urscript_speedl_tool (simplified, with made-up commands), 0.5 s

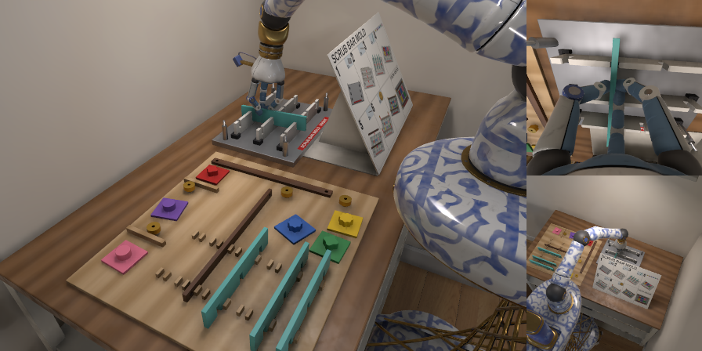R -6 456 936, -13 99 -2, 82 12 57, 3, tips 0 -12 146, 9 2 146, 2 7 141. Base. Camera 522, -1 59 81, 100 2 0

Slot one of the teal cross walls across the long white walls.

speedl(in_tool([-0.003, 0.004, 0.014, -0.04, 0.00, -0.03]), a=5)
rq_move(202)
set_thumb([0.000, 0.000, 0.002])
set_index([-0.002, 0.002, -0.001])
set_middle([0.000, 0.000, 0.000])
set_base([0.000, 0.000, 0.000])
